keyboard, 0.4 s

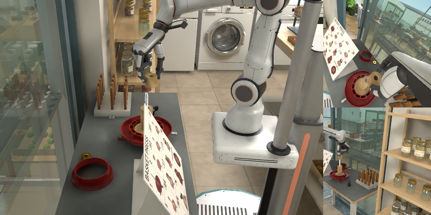R -31 579 1284, 10 99 -13, -84 1 -54, 27, tips 22 34 176, 22 100 178, 9 64 89, -14 60 80, -31 59 72. Base. Camera 870, 1 49 87, 100 -2 0

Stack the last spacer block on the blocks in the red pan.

> a12 f1 s27 x15
